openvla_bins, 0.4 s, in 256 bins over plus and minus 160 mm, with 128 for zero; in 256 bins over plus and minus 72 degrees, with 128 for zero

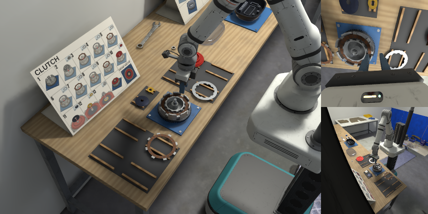R 95 -81 1389, -3 63 77, 37 -71 60, 30. Base. Camera 1118, 2 -63 -77

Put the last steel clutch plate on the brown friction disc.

146 122 132 128 136 138 69 128 128 128
